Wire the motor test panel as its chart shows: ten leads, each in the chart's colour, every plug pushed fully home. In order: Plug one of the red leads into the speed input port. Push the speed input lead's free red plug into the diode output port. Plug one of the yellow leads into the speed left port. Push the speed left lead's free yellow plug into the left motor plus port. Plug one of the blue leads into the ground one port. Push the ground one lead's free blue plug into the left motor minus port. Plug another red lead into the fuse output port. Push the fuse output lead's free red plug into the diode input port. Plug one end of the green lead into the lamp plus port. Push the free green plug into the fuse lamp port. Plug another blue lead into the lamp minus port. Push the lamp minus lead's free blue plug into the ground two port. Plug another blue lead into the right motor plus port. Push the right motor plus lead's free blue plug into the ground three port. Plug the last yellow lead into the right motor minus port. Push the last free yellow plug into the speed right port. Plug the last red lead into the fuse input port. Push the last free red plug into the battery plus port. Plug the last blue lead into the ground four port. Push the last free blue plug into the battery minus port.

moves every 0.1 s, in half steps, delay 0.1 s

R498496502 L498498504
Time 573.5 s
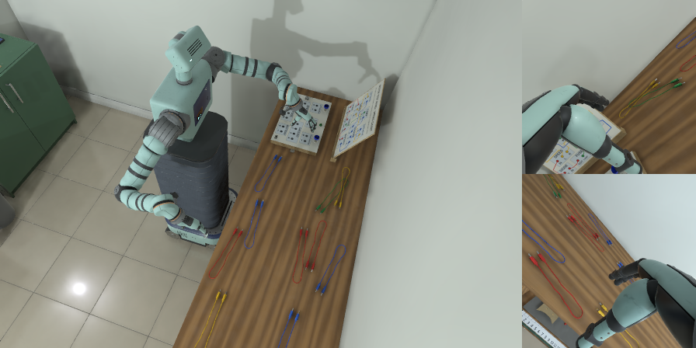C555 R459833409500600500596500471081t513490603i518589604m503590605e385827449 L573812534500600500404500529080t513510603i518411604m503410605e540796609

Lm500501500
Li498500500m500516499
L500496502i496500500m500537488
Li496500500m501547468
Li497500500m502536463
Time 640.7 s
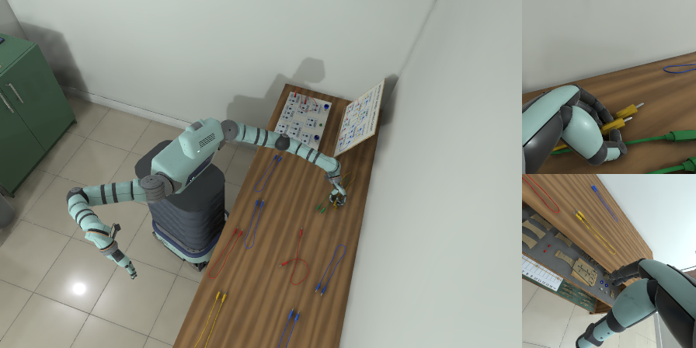C555 R392853377490599489580501440081t513490603i518589604m503590605e333837446 L627901482468572438411500546006t515477590i515453592m505464562e556866556

Lt502483493i503513491m500500498
Lt503476487i504518485m500500497
Lt503477486
Lt503477486i505519485m500500497
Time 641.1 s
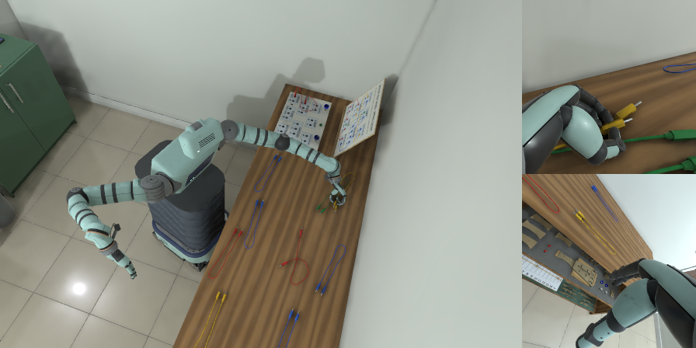C555 R392853377490599489580501440081t513490603i518589604m503590605e333837446 L627901482468572438411500546002t515474590i516454591m505463560e556866556

hold
Lt503477485i505521484m500500497
Lt503476485i505521483
hold
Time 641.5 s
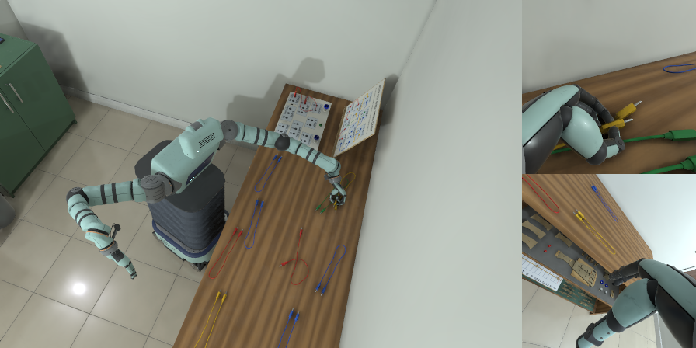C555 R392853377490599489580501440081t513490603i518589604m503590605e333837446 L627901483468572438411500546001t515473591i516454592m505463557e556866556

Lt503476484i505522482m500500498
hold
hold
Lm500499498
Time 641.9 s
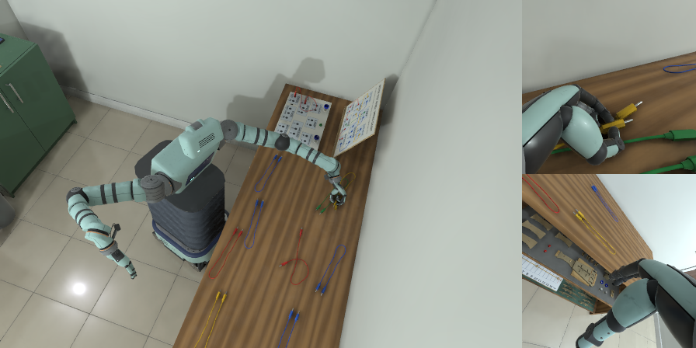C555 R392853377490599489580501440081t513490603i518589604m503590605e333837446 L627901483468572438411500546001t515473591i516454592m505463555e556866556

hold
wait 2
L498480502e503486508
L496454504e506474519
L489420505t503477485i505521482
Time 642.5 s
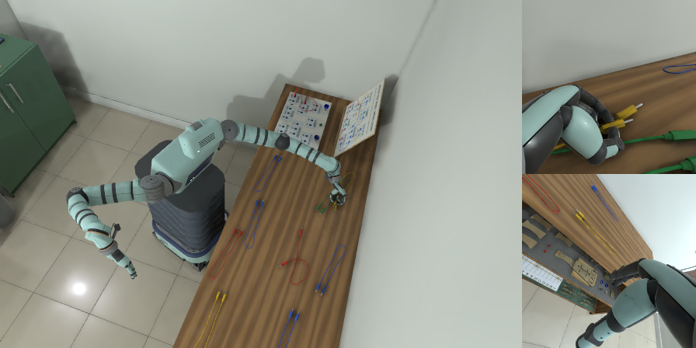C555 R392853377490599489580501440081t513490603i518589604m503590605e333837446 L627900483468572438411500546001t514472591i516454593m505462553e556865557

L483392510498500502500i505522482
L472382513493502505500t504476484i505522481
L466384514491506509500
L460386518491510511500
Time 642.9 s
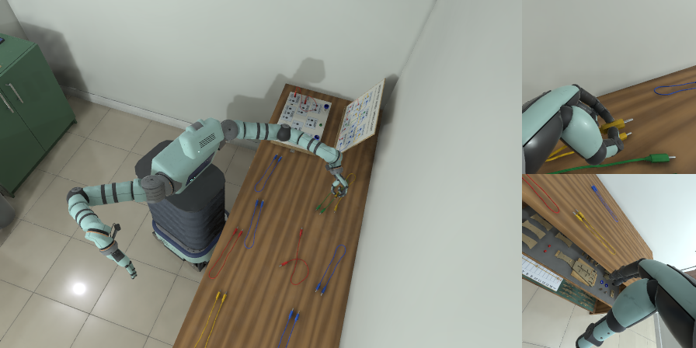C555 R392853377490599489580501440081t513490603i518589604m503590605e333837446 L623879484467570437411500546001t514472591i516454593m505462553e557856565

L453388521491510511500
L447388522491510511500e494454534
L441390524493510511500e492450533
L439394527497508512500
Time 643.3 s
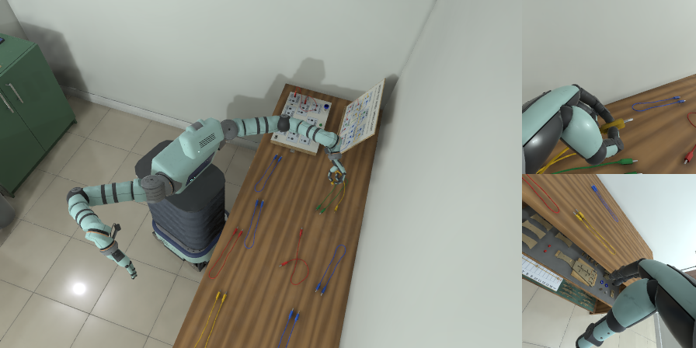C555 R392853377490599489580501440081t513490603i518589604m503590605e333837446 L613854488458563435414496551001t514472591i516454593m505462553e556846574

L437396527499508510500
L435396527499508506500
L433396527502504504500
L431396527
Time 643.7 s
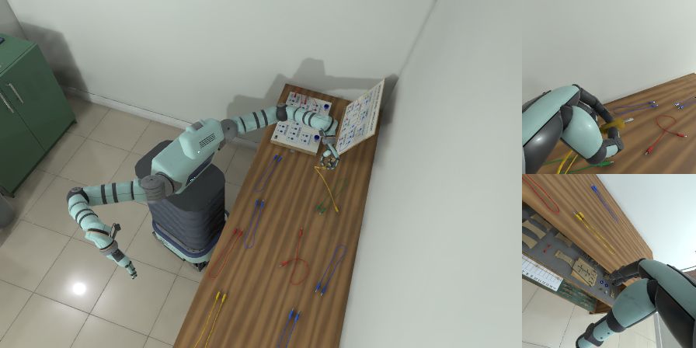C555 R392853377490599489580501440081t513490603i518589604m503590605e333837446 L599832493451560436417491556001t514472591i516454593m505462553e553835582

L431396527502500502500
L433396527504496500500
L433394527504492498500
L435392527502490496500
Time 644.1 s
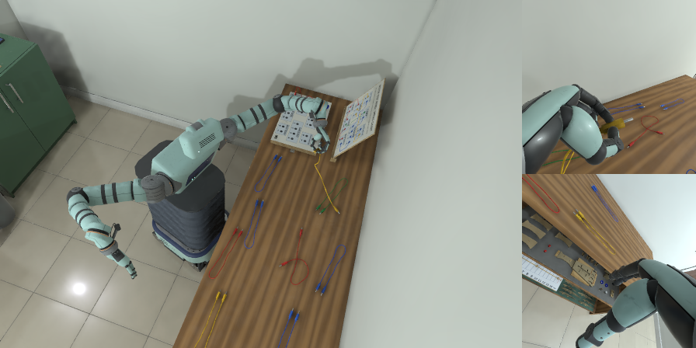C555 R392853377490599489580501440081t513490603i518589604m503590605e333837446 L584809499452561437416489554001t514472591i516454593m505462553e549825586

L437392525501488494500
L443390522499486494500
L447388520497484494500
L454386517495482493500
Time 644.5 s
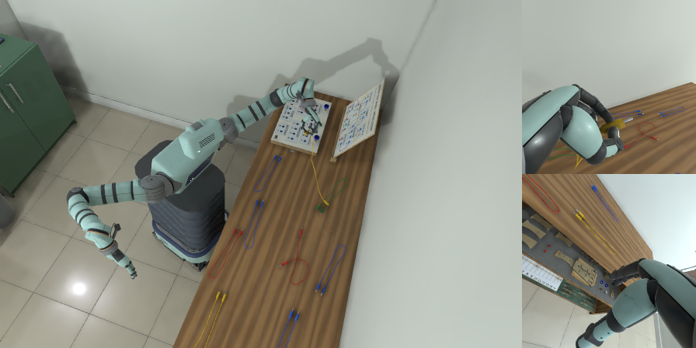C555 R392853377490599489580501440081t513490603i518589604m503590605e333837446 L571786504461563433411492545001t514472591i516454593m505462553e546815585

L462384516493482491500
L473394511495486493500
L481408506494490495500
L490432503
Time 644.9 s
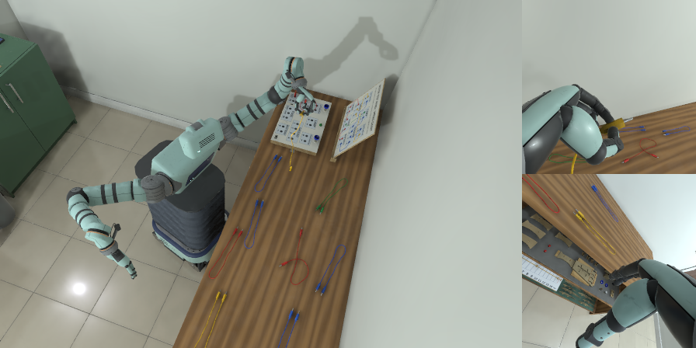C555 R392853377490599489580501440081t513490603i518589604m503590605e333837446 L563761507473562427406498534001t514472591i516454593m505462553e543802576

L496456502
L500478502
hold
hold
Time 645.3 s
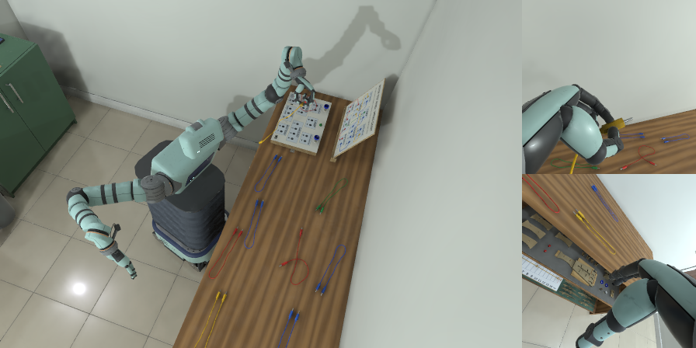C555 R392853377490599489580501440081t513490603i518589604m503590605e333837446 L562751507475562425405500532001t514472591i516454593m505462553e540794570

hold
L498496502
hold
hold
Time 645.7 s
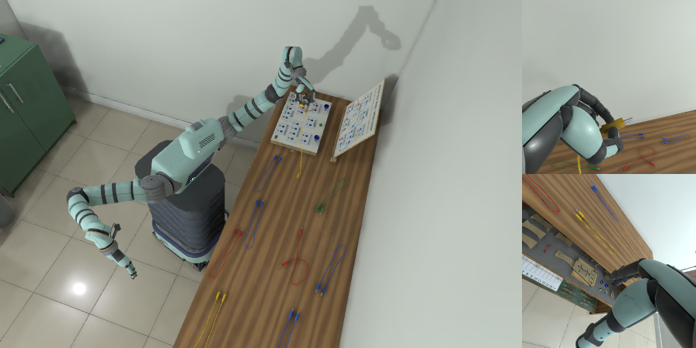C555 R392853377490599489580501440081t513490603i518589604m503590605e333837446 L562751507475561425405500532001t514472591i516454593m505462553e540794570

hold
hold
hold
Lt504477484i505522482
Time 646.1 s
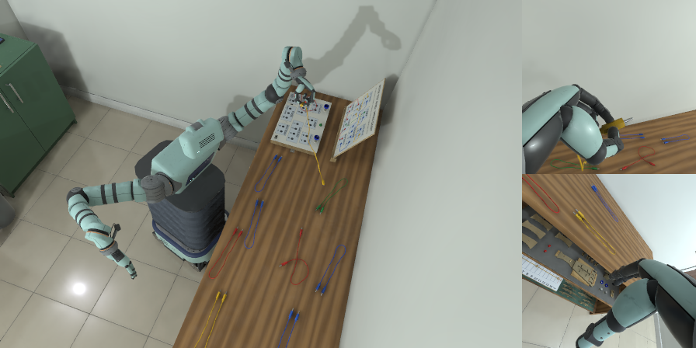C555 R392853377490599489580501440081t513490603i518589604m503590605e333837446 L562750507475561425405500532001t514472591i516454593m505462553e540794570

Lt503481488i504519486m500499499
Lt502485491i503515489m500499498
Lt502488494i503513492
Lt502487493m500501500
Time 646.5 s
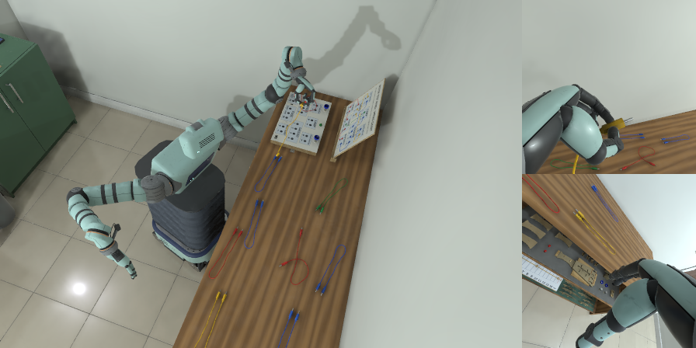C555 R392853377490599489580501440081t513490603i518589604m503590605e333837446 L562750507475561425405500532001t514472591i516454593m505462552e540794570

hold
hold
hold
Lt502486492i503513491
